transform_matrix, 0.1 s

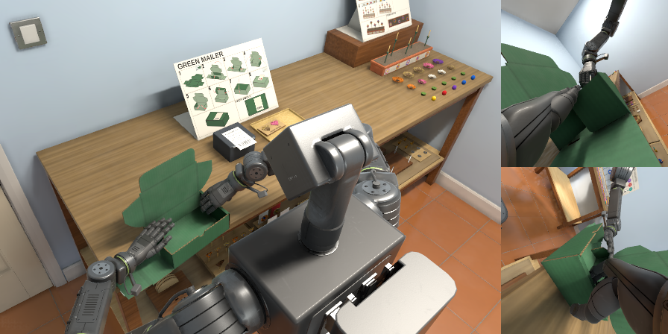R 508 -95 845, 47 6 -88, -12 99 0, 34, tips 13 18 104, 18 63 105, 3 67 105, -10 64 102, -23 66 92. L 479 106 810, 13 -62 -78, -31 72 -62, 24, tips 41 -88 62, 22 -121 81, 4 -129 85, -15 -121 82, -33 -104 71. Base. Camera -186 364 1770, 56 -48 -67, -62 -79 5
right matrix: -0.874 -0.121 0.472 0.508 -0.105 0.993 0.059 -0.095 -0.475 0.002 -0.880 0.845; gripper: 0.034; thumb: 0.013 0.018 0.104; index: 0.018 0.063 0.105; middle: 0.003 0.067 0.105; ring: -0.010 0.064 0.102; little: -0.023 0.066 0.092
left matrix: -0.941 -0.313 0.126 0.479 -0.322 0.719 -0.616 0.106 0.102 -0.620 -0.778 0.810; gripper: 0.024; thumb: 0.041 -0.088 0.062; index: 0.022 -0.121 0.081; middle: 0.004 -0.129 0.085; ring: -0.015 -0.121 0.082; little: -0.033 -0.104 0.071
base: 0.000 0.000 0.000

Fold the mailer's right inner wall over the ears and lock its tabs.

right matrix: -0.952 -0.117 0.282 0.506 -0.102 0.993 0.066 -0.093 -0.288 0.034 -0.957 0.875; gripper: 0.052; thumb: 0.013 0.008 0.104; index: 0.018 0.071 0.106; middle: 0.003 0.074 0.105; ring: -0.010 0.071 0.102; little: -0.023 0.073 0.092
left matrix: -0.939 -0.327 0.109 0.478 -0.322 0.719 -0.616 0.105 0.123 -0.614 -0.780 0.797; gripper: 0.026; thumb: 0.044 -0.087 0.064; little: -0.036 -0.097 0.077
